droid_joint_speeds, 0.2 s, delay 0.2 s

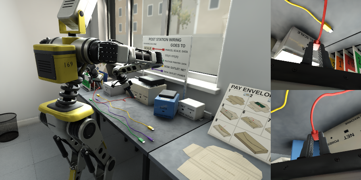R joints 81 26 -110 114 -125 96 -33, 390 -146 854, 30 -39 -87, 79 61 -1, 15. L joints 94 47 -127 121 -141 61 -80, 438 206 853, 49 5 -87, -10 99 0, 15. Torso joints 430. Base. Camera -534 -700 1248, 82 47 -31, 50 -86 2

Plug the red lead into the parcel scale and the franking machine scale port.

[0.22, -0.59, -0.02, -0.74, 0.17, -0.45, -0.85, 1.00, 0.15, 0.46, -0.01, -0.09, 0.40, -0.61, -1.31, 1.00, -0.042, 0.000, 0.000, 0.00]
